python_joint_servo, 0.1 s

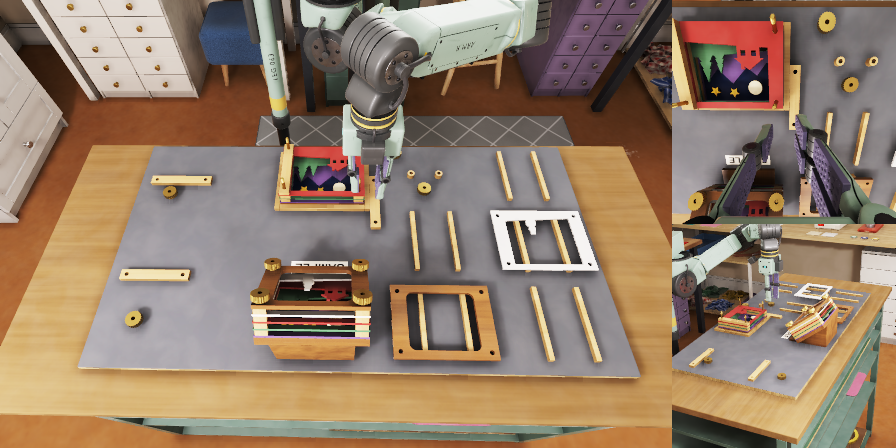R joints -59 107 64 117 62 103 128, 600 -27 971, 0 -1 -100, 24 97 -1, 28. Torso joints 577. Base. Camera 997 -160 1508, -52 10 -85, 22 98 -2
arm.servo_j([-1.031, 1.869, 1.122, 2.043, 1.083, 1.805, 2.242])
arm.gripper.move(0.028)
torso.move(0.577)
base.move(0.000, 0.000, 0.000)

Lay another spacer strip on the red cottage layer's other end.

arm.servo_j([-1.056, 1.818, 1.190, 2.064, 1.168, 1.772, 2.285])
